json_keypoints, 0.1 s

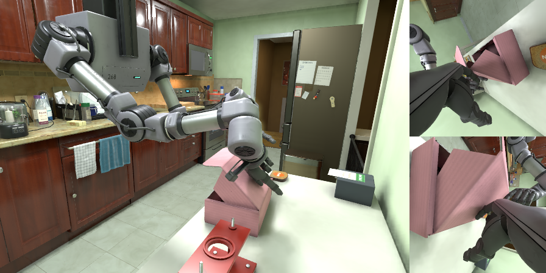R 656 -34 120, 57 38 -73, -65 75 -11, 52, tips 15 1 125, 25 91 126, 5 43 74, -11 40 66, -27 38 59. L 593 125 186, 84 -37 -39, 49 83 27, 52, tips 15 -1 125, 25 -92 126, 5 -43 75, -11 -40 66, -27 -38 60. Base. Camera 765 -640 404, -45 86 -24, 88 47 2
{"right": {"points": [587.9, -78.9, 207.8, 679.0, -60.4, 123.9, 632.4, -6.6, 115.7], "thumb": [15.2, 0.7, 124.8], "index": [24.6, 91.4, 125.8], "middle": [5.0, 43.2, 74.0], "ring": [-11.3, 40.2, 66.4], "little": [-27.1, 38.0, 59.1]}, "left": {"points": [492.3, 170.1, 232.6, 611.1, 154.9, 195.9, 575.9, 95.4, 176.7], "thumb": [14.6, -0.9, 124.7], "index": [24.6, -91.8, 125.9], "middle": [5.0, -43.5, 74.6], "ring": [-11.3, -40.0, 65.7], "little": [-27.0, -37.6, 59.9]}, "base": [0.0, 0.0, 0.000]}

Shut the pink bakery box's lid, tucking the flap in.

{"right": {"points": [587.6, -79.2, 207.3, 679.3, -61.0, 123.9, 632.7, -7.1, 115.4], "thumb": [14.8, 0.1, 124.4], "index": [24.4, 92.6, 125.8], "middle": [5.0, 43.6, 74.8], "ring": [-11.2, 40.2, 66.3], "little": [-26.9, 38.1, 59.1]}, "left": {"points": [452.6, 159.1, 245.7, 570.7, 145.6, 206.1, 537.3, 82.8, 193.8], "thumb": [14.5, -0.9, 124.7], "index": [24.4, -92.4, 125.9], "middle": [5.0, -43.5, 74.7], "ring": [-11.3, -40.0, 66.2], "little": [-27.1, -37.6, 60.2]}, "base": [0.1, 0.0, 0.000]}
